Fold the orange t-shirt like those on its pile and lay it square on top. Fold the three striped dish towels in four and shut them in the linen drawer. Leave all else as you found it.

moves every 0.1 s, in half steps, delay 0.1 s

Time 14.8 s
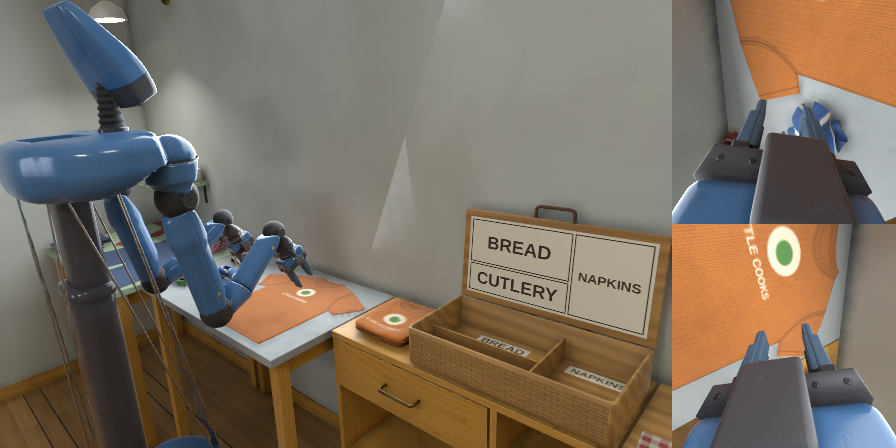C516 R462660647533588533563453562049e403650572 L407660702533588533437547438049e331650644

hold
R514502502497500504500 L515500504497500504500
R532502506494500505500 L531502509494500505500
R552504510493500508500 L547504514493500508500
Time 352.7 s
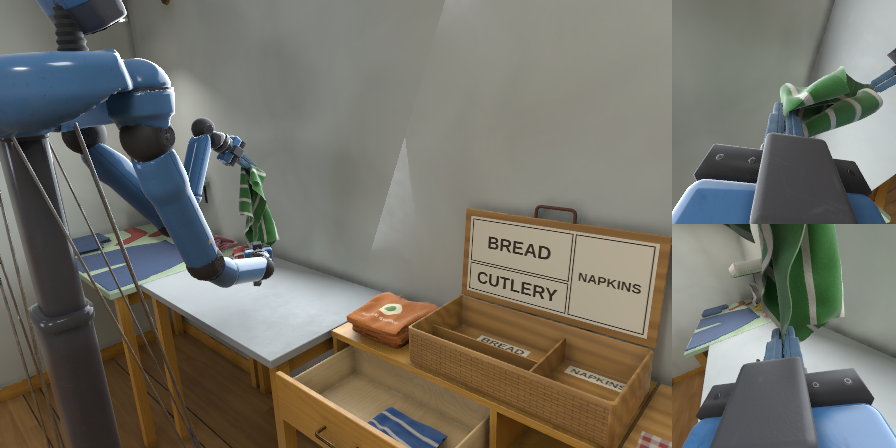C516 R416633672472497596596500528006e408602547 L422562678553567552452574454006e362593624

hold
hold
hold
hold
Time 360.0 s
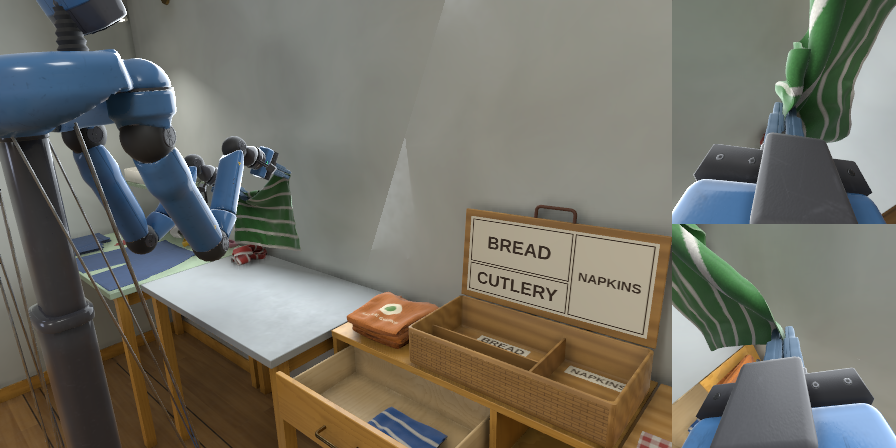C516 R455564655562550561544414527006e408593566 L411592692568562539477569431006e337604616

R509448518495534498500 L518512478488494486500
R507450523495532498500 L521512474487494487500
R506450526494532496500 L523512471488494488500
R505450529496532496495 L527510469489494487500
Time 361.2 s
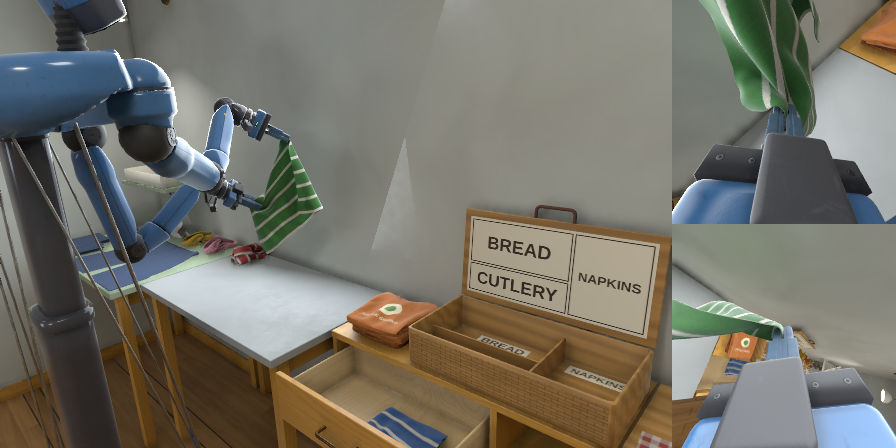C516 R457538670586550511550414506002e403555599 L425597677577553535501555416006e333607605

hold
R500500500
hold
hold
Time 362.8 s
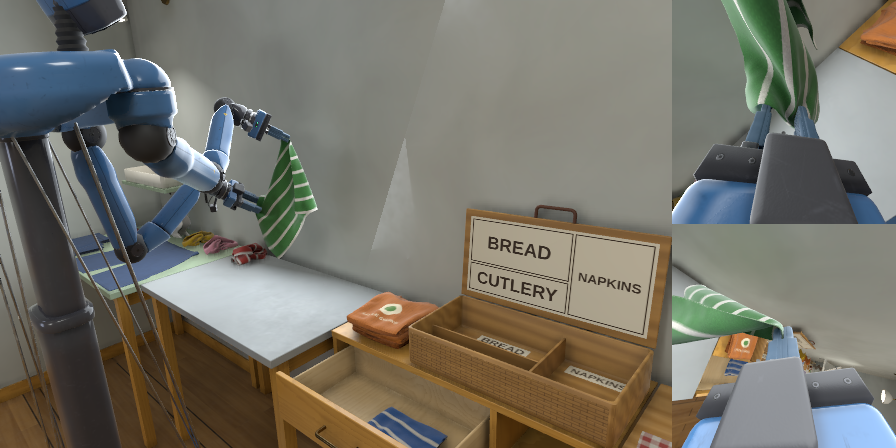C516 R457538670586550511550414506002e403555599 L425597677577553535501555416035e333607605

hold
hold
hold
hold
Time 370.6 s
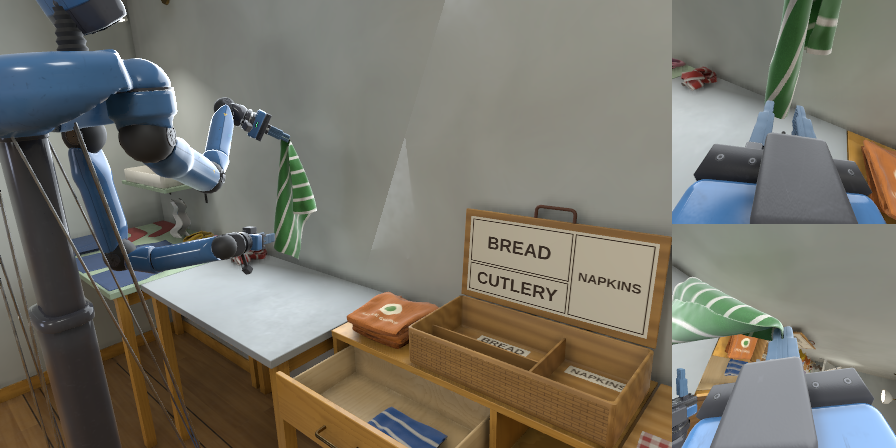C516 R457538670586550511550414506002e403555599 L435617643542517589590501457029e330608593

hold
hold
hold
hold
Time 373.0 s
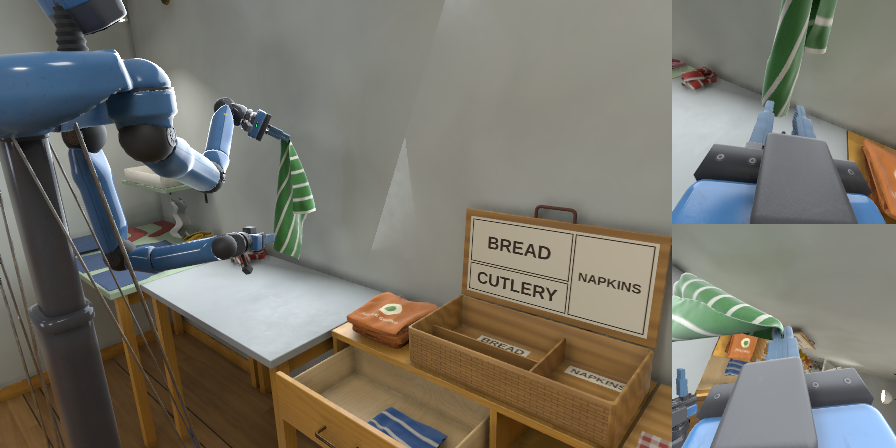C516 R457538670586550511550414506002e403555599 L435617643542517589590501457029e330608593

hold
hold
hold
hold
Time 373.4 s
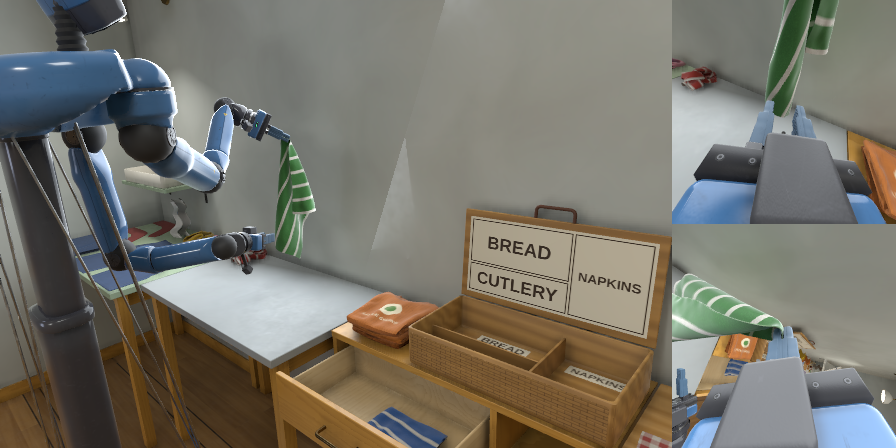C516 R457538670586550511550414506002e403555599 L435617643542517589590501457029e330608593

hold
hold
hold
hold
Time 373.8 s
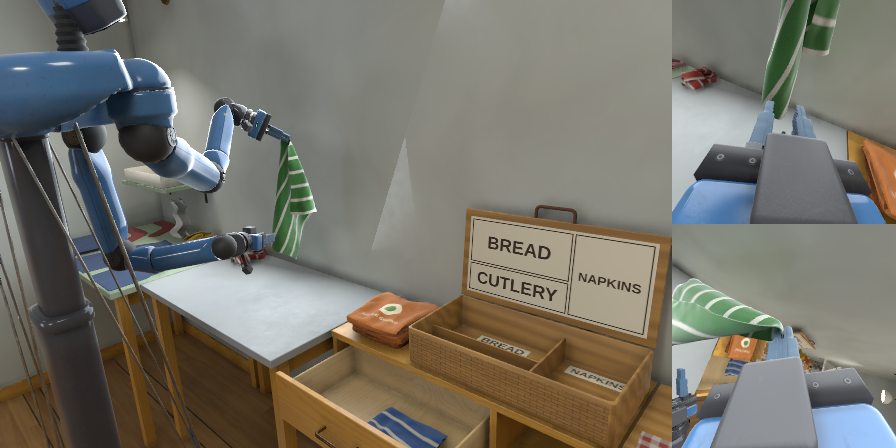C516 R457538670586550511550414506002e403555599 L435617643542517589590501457029e330608593

hold
hold
hold
hold
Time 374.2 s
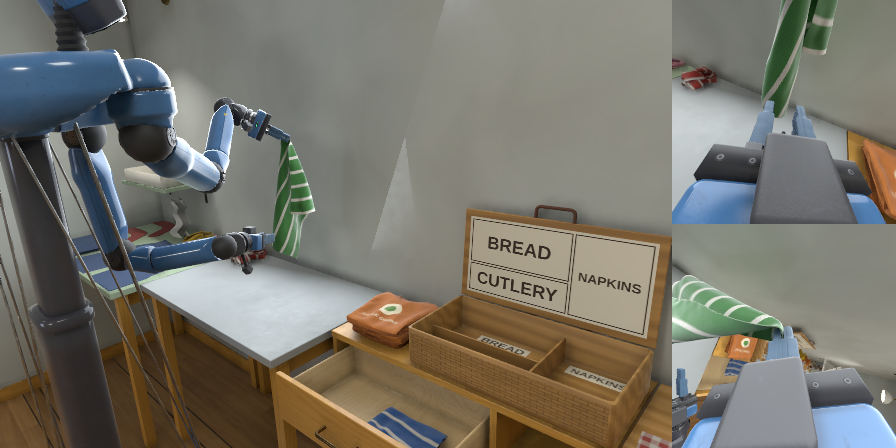C516 R457538670586550511550414506002e403555599 L435617643542517589590501457029e330608593

hold
hold
hold
hold
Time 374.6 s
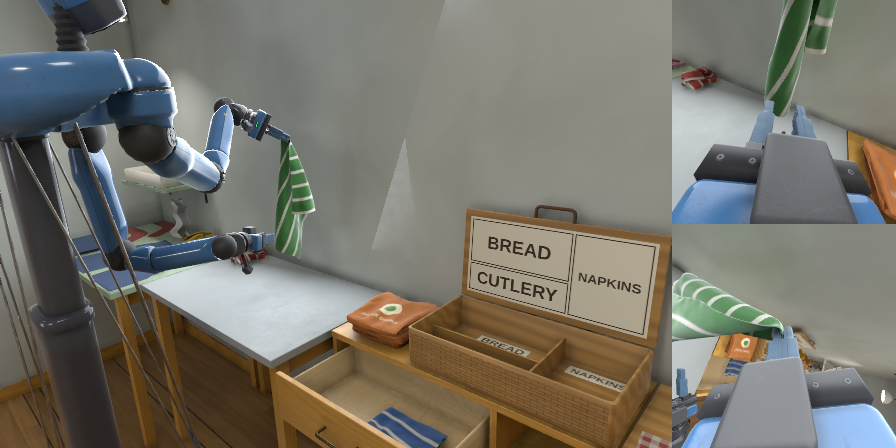C516 R457538670586550511550414506002e403555599 L435617643542517589590501457029e330608593

hold
hold
hold
hold
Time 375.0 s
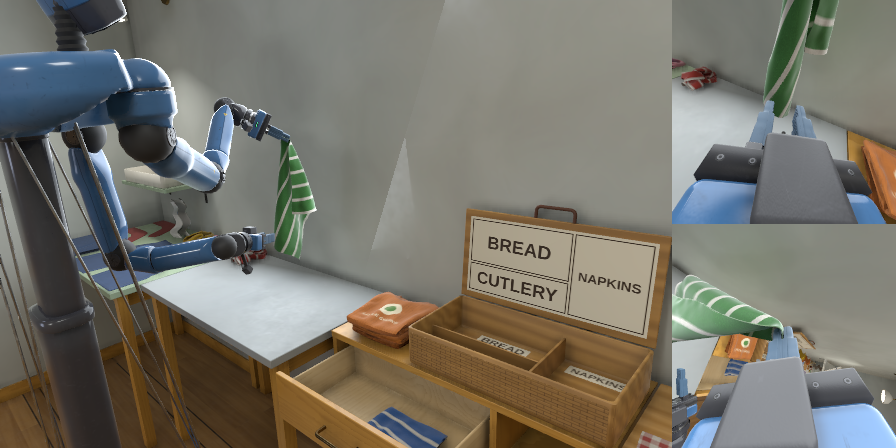C516 R457538670586550511550414506002e403555599 L435617643542517589590501457029e330608593

hold
hold
hold
hold
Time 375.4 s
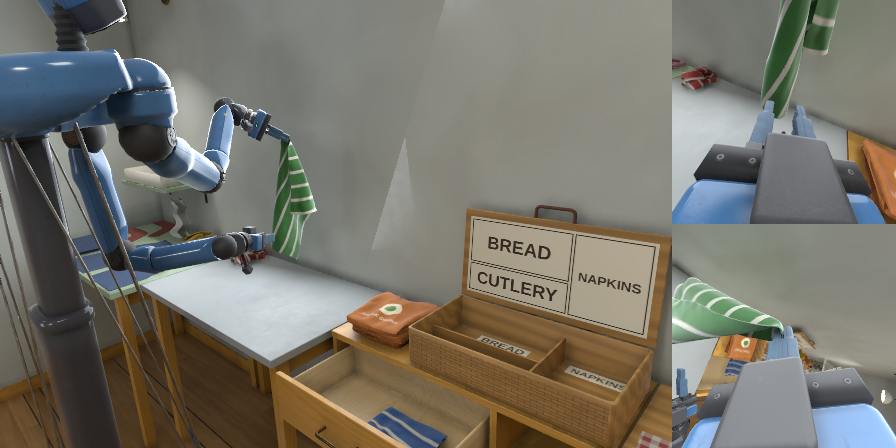C516 R457538670586550511550414506002e403555599 L435617643542517589590501457029e330608593

hold
hold
hold
hold
hold
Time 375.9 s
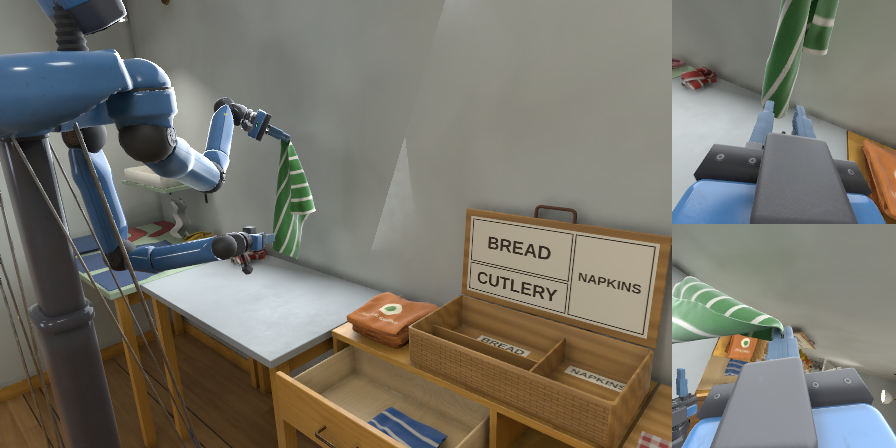C516 R457538670586550511550414506002e403555599 L435617643542517589590501457029e330608593

hold
hold
hold
hold
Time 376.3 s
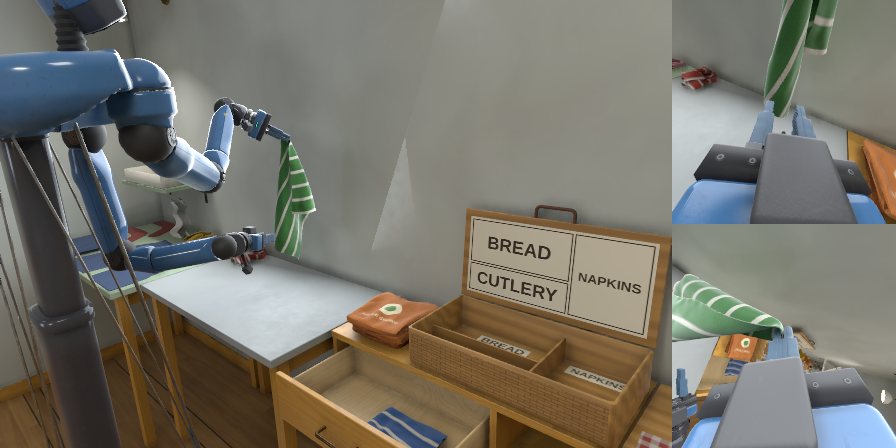C516 R457538670586550511550414506002e403555599 L435617643542517589590501457029e330608593

hold
hold
R498500496500494500500 L495502503496504502500
R498500492500484500500 L487504506496510504500
R496500488500478500500 L479506508496514504500
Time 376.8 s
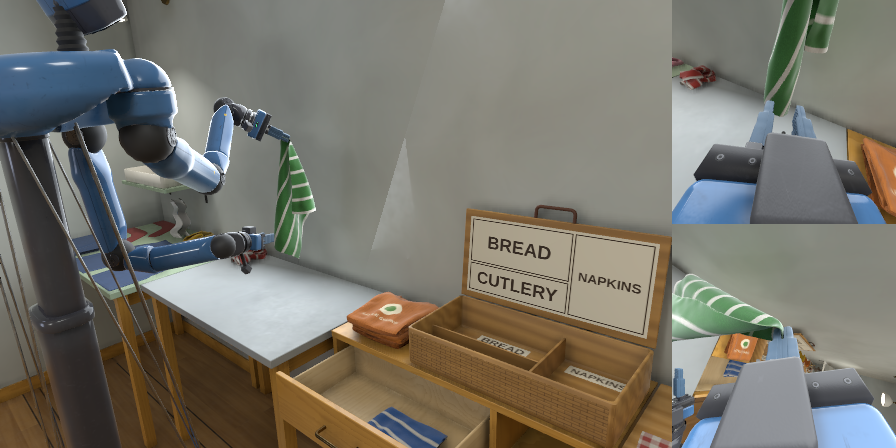C516 R457538670585550514550414508002e403556598 L434617644544519588589501455029e329608593

R496500487500472500500 L473506509494518505500
R497500486499470498500 L472506512493520508500
R497500486499470498500 L474506511493520508500
R497500486500470500500 L477506512492520506500
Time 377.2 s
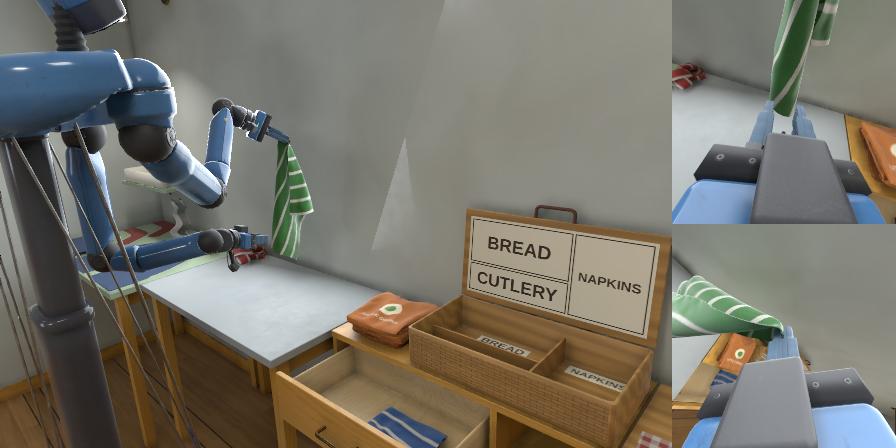C516 R457538667580550532546413519002e404565593 L429619646555526580582503443029e318608593

R499502485500470500500 L477506512492518506500
R499502485500470500500 L477506512493518508500
R497502486500470500500 L479506511493520508500
R498500487500470500500 L478504509494520505500
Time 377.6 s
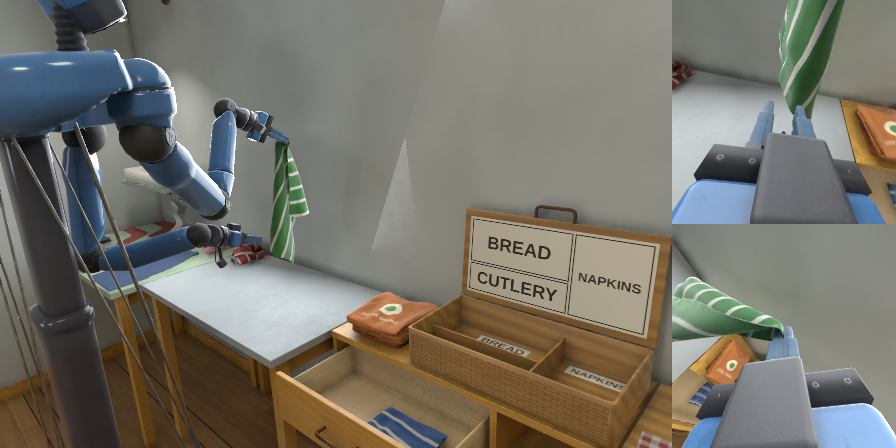C516 R456539664571550550541413529002e407573588 L423620649564534569572503431029e309608590

R498500487500470500500 L478502509494518505500
R498502487500468500500 L479502511493518508500
R500502487500468500500 L481502512493520508500
R500502487500470500500 L480502510493520508500
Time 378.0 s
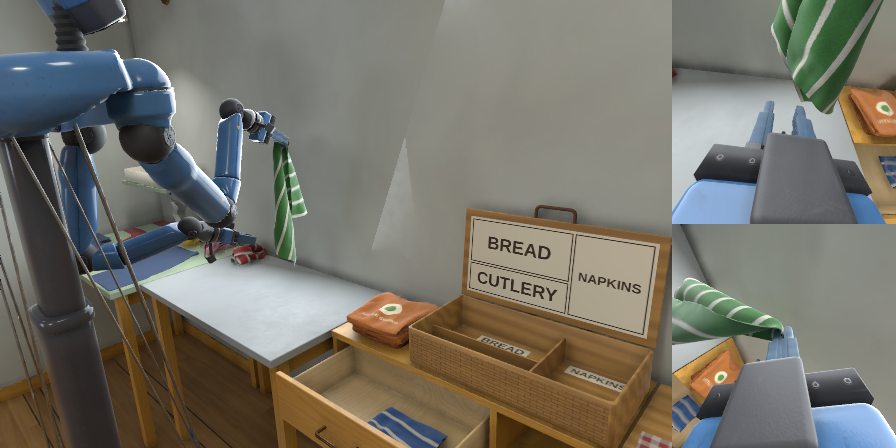C516 R456539661557550566532413538002e412578583 L419621651572541557561502421029e304607586

R500500487500470500500 L482500509492518506500
R498500487498470501500 L482500509495520503500
R498500487498470501500 L482500509498522501500
R498500487500468500500 L484500508499522498500
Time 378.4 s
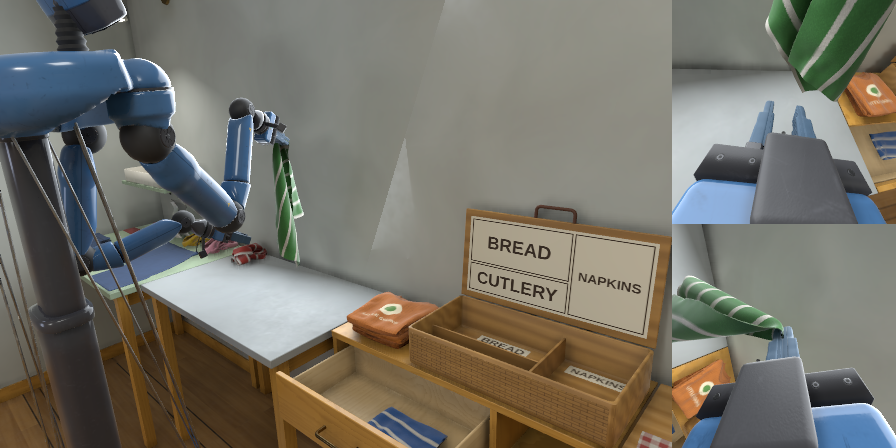C516 R456539658540550577523414545002e418580578 L414621653578545543548500412029e305606581

R500502487500468500500 L484498508501522493500
R500502487500470500500 L485498510502522490500
R500500487500470500500 L487498509500522491500
R500500487500468500500 L487496509500522491500
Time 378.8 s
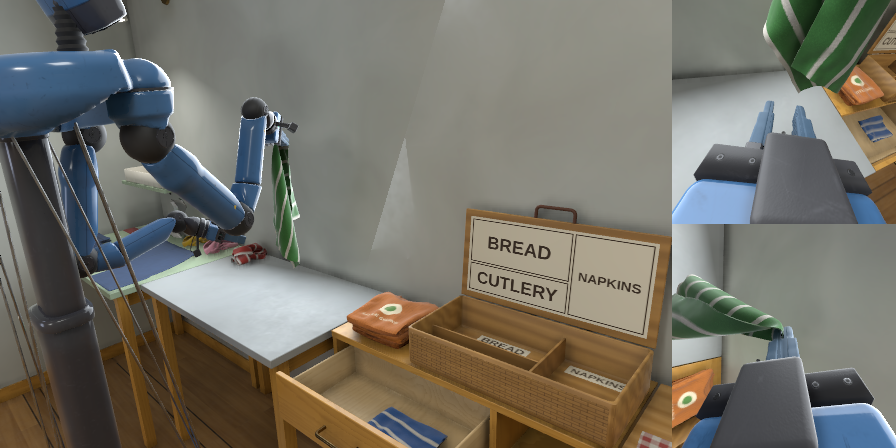C516 R455540655521550584512413549002e426581574 L411621655586541529533499405029e308606578

R498502487500468500500 L486496507502524490500
R499502489500470500500 L486496507502524490500
R501500488500470500500 L487496509502522490500
R501500488500470500500 L487496509503522492500
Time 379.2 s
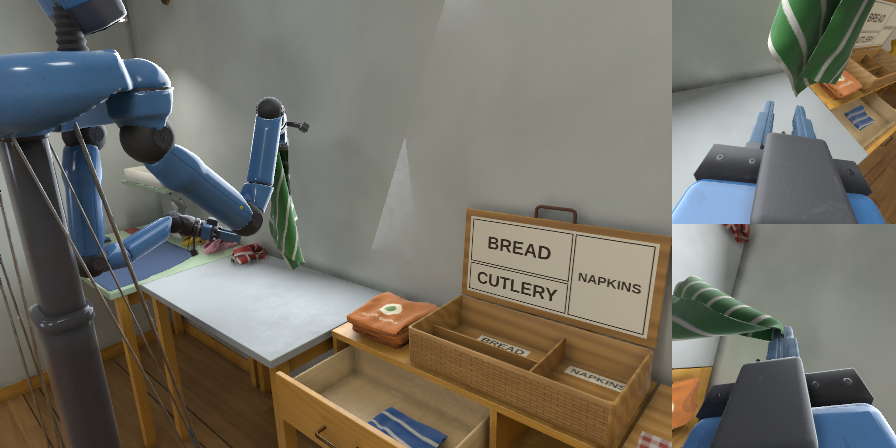C516 R455540652498550587498413550002e435581570 L407620657594533512513498401029e315607580

R500500487500468500500 L487494506501522493500
R500500487500468500500 L487494506500522491500
R501500488500470500500 L488494508502522490500
R499500489500470500500 L488492508502522490500
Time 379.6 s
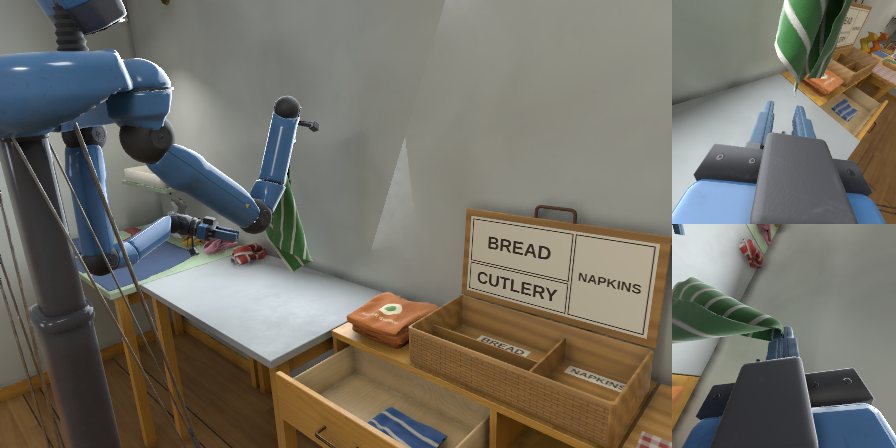C516 R455540649477550584487413548002e441578568 L404619659596526496496499400029e320608587

R499500489500470500500 L490492507501522493500
R500502491500476500500 L492494506502518495500
R501500493500484500500 L495496503500512496500
L496496500
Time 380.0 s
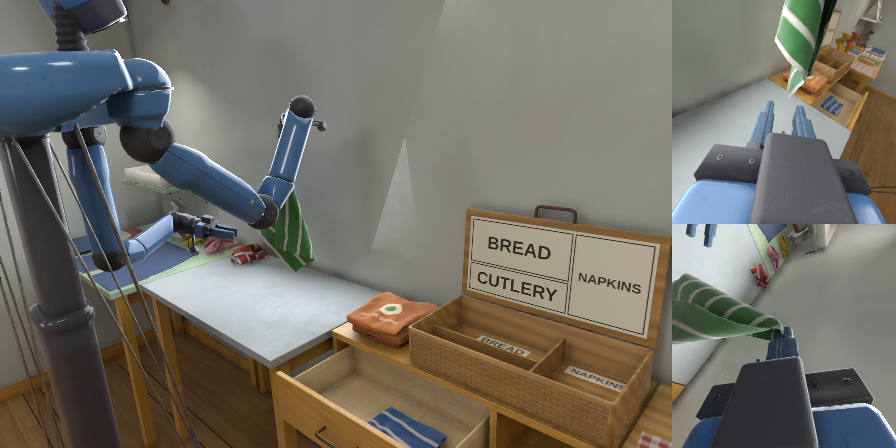C516 R456541648462550578478413545002e445576567 L403617660596521483482500402029e322609594

R499498498500498500500 L497498499500502500500
hold
hold
hold
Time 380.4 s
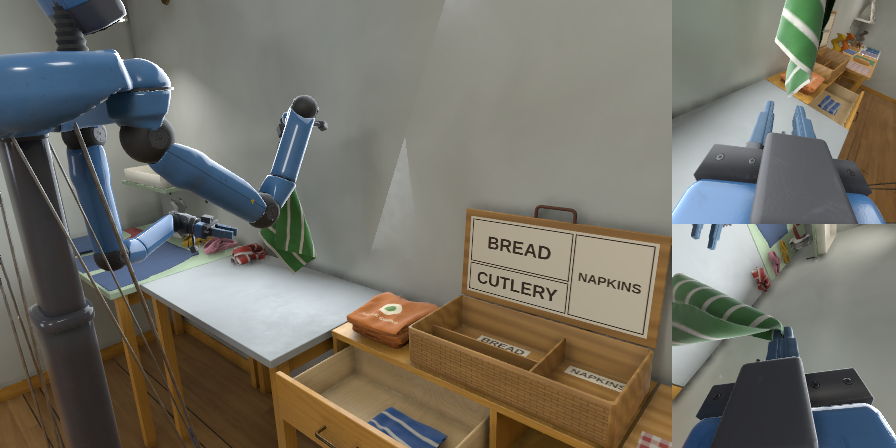C516 R455540647462550578478413545002e445575567 L402617660596521482481500402029e322609595

hold
hold
L502500499
hold
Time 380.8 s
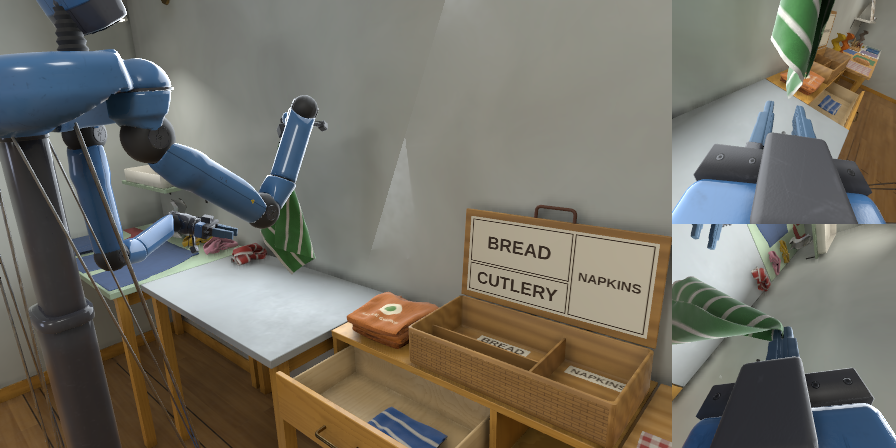C516 R456540647462550578478413545002e445575567 L402617660596521482481500402029e322609595

L500500500
hold
hold
hold
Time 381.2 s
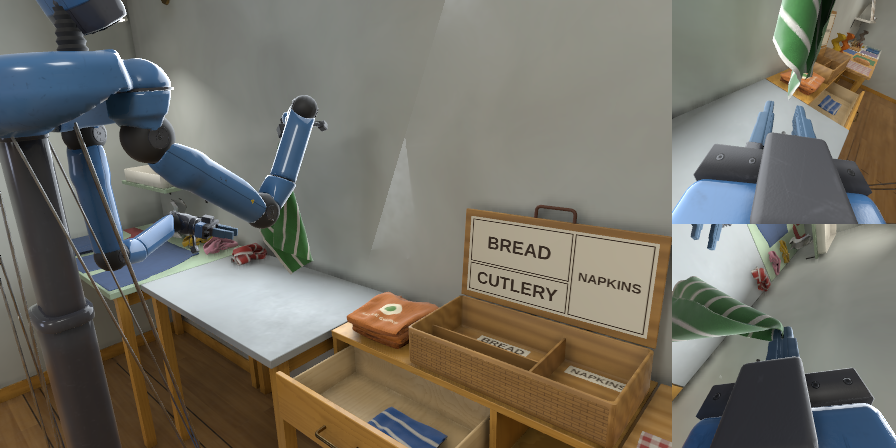C516 R455540647462550578478413545002e445575567 L403617660596521482481500402029e322609595

hold
hold
hold
hold
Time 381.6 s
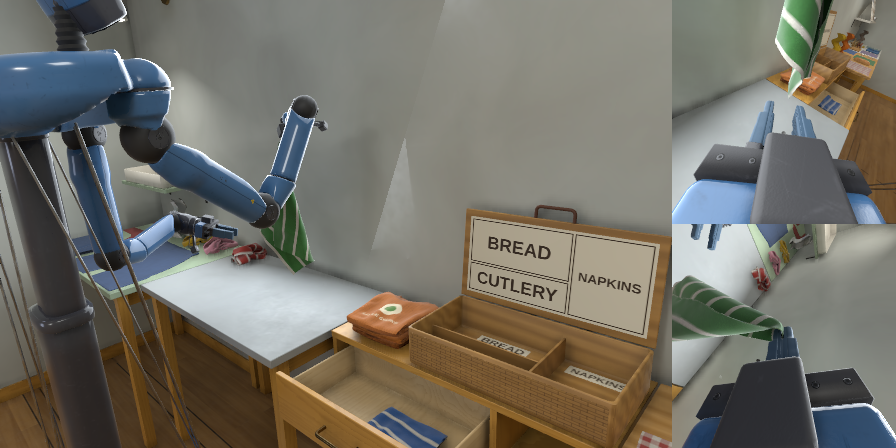C516 R455540647462550578478413545002e445575567 L403617660596521482481500402029e322609595

hold
hold
hold
hold
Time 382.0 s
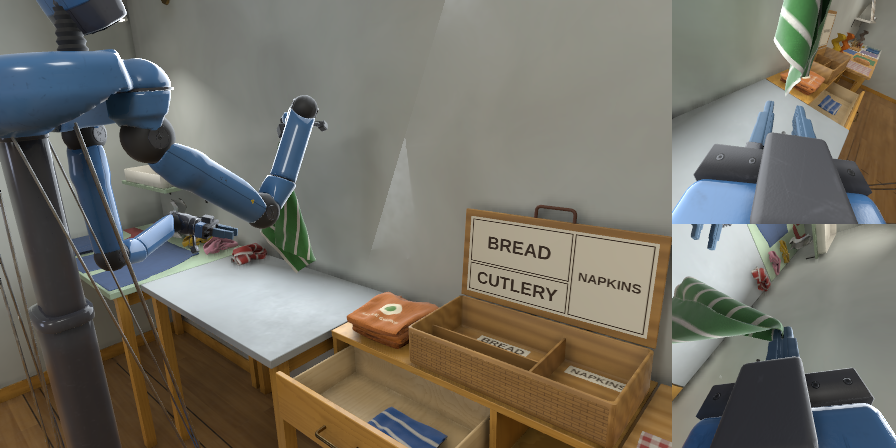C516 R455540647462550578478413545002e445575567 L403617660596521482481500402029e322609595

hold
hold
hold
hold
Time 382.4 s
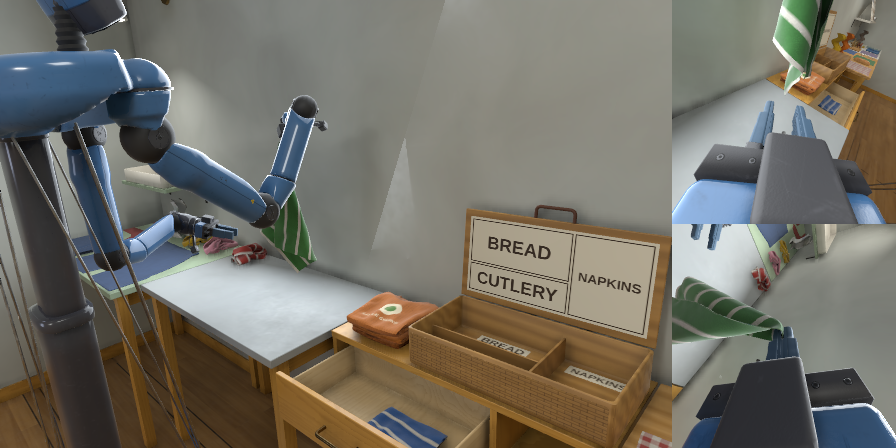C516 R455540647462550578478413545002e445575567 L403617660596521482481500402029e322609595

hold
hold
hold
hold
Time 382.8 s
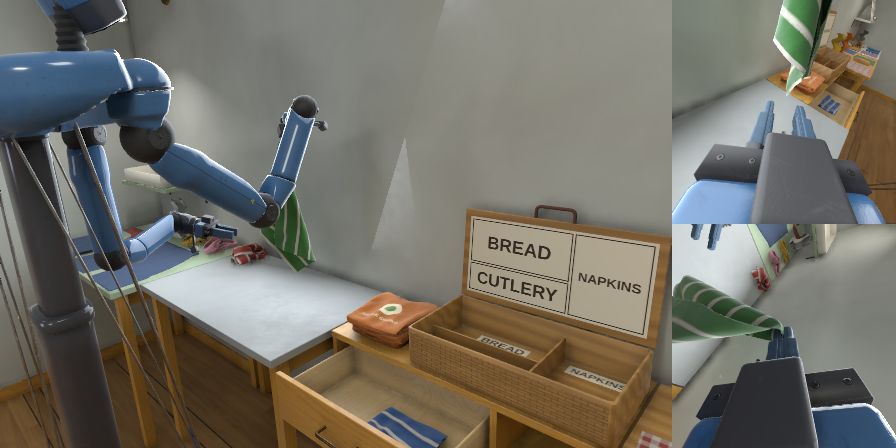C516 R455540647462550578478413545002e445575567 L403617660596521482481500402029e322609595

hold
hold
hold
hold
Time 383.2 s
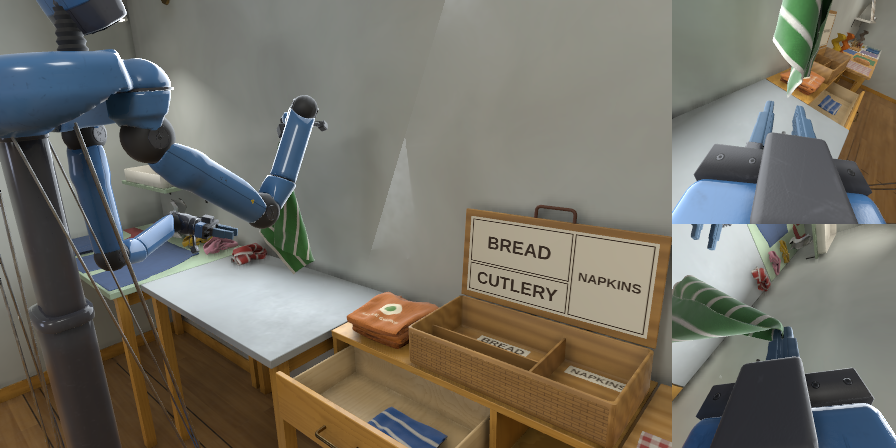C516 R455540647462550578478413545002e445575567 L403617660596521482481500402029e322609595

hold
hold
hold
hold
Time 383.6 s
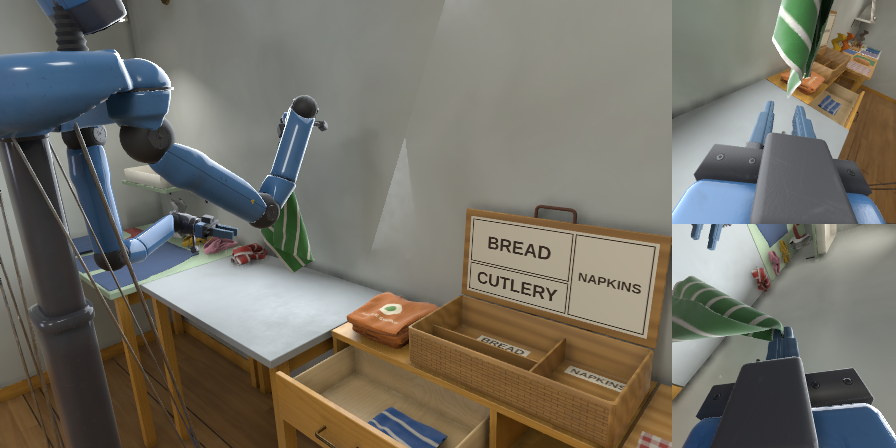C516 R455540647462550578478413545002e445575567 L403617660596521482481500402029e322609595

hold
hold
hold
hold
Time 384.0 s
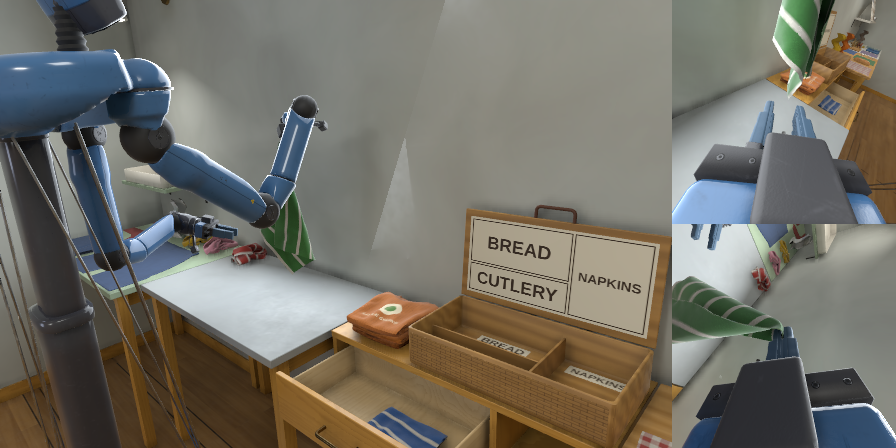C516 R455540647462550578478413545002e445575567 L403617660596521482481500402029e322609595

hold
hold
hold
hold
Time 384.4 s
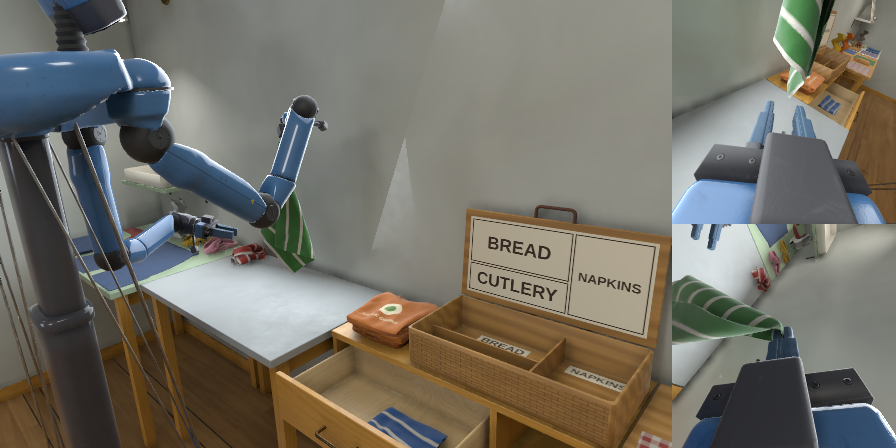C516 R455540647462550578478413545002e445575567 L403617660596521482481500402029e322609595

hold
hold
hold
hold
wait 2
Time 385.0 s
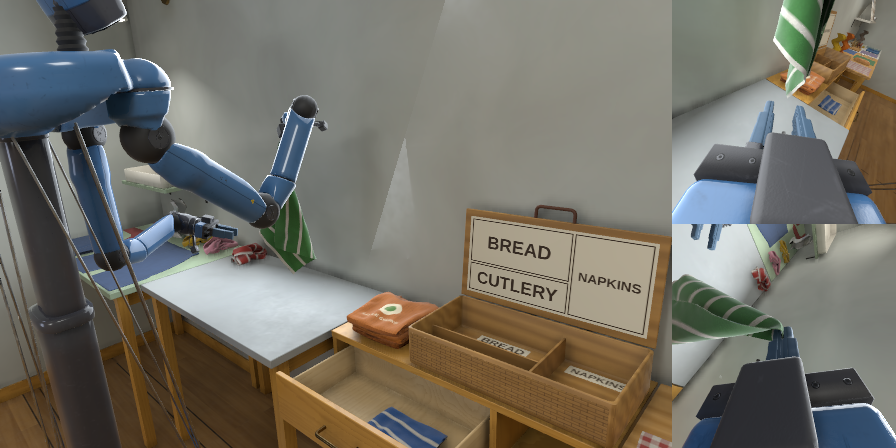C516 R455540647462550578478413545002e445575567 L403617660596521482481500402029e322609595

hold
hold
hold
hold
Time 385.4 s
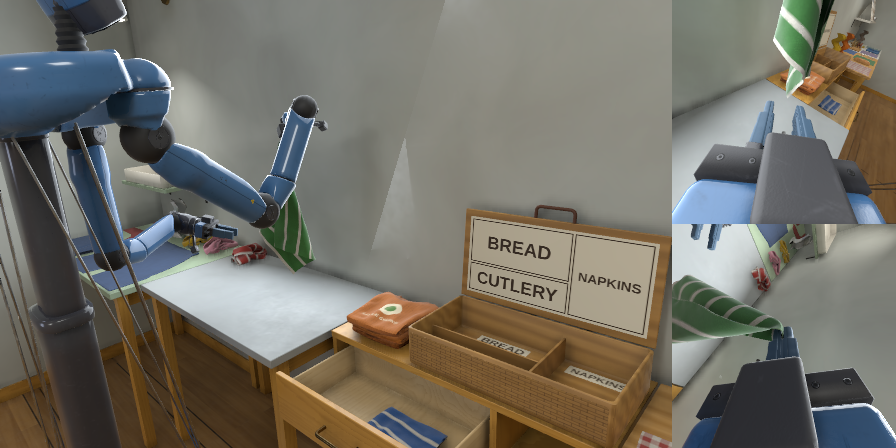C516 R455540647462550578478413545002e445575567 L403617660596521482481500402029e322609595

hold
hold
hold
hold
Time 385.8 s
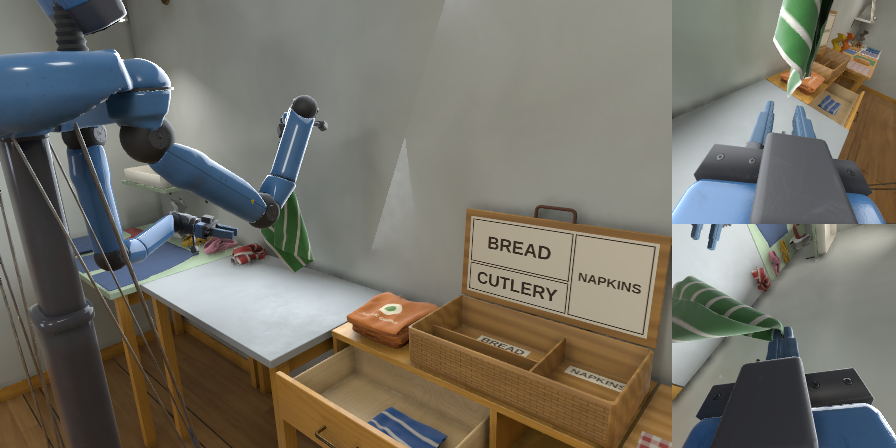C516 R455540647462550578478413545002e445575567 L403617660596521482481500402029e322609595

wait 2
L509502491
L520502481499502498500
L530504471500504496500
L537506466500504496497
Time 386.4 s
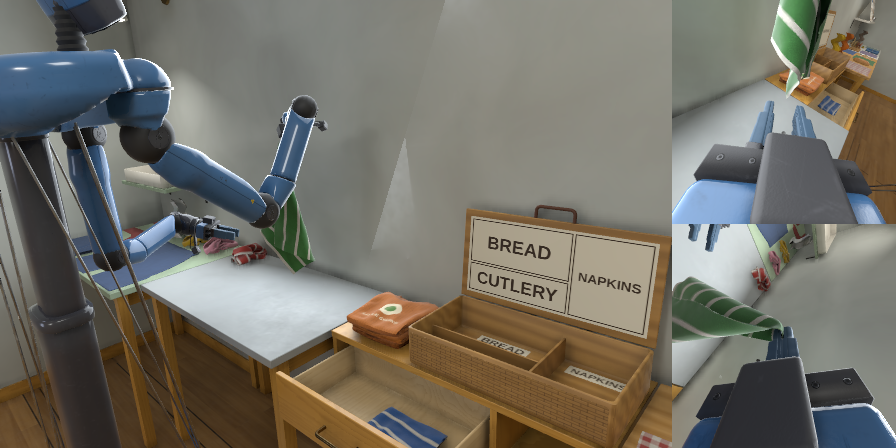C516 R455540647462550578478413545002e445575567 L405618658596521481481500402029e322609594

L540506464498504496500
L540504464498504496500
L540506464500504496500
L540506464501504497500
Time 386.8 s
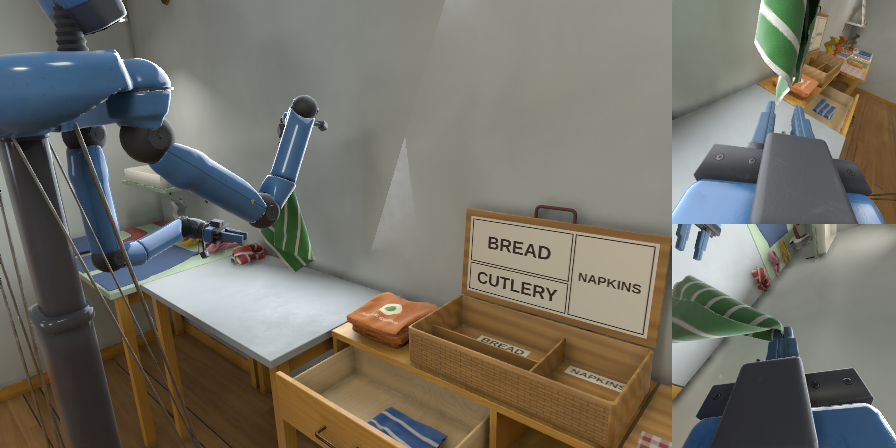C516 R455540647462550578478413545002e445575567 L415619650596517477477500403026e321609592

L539506465499504498500
L537506466498504496500
L530504474498504496497
L521502483
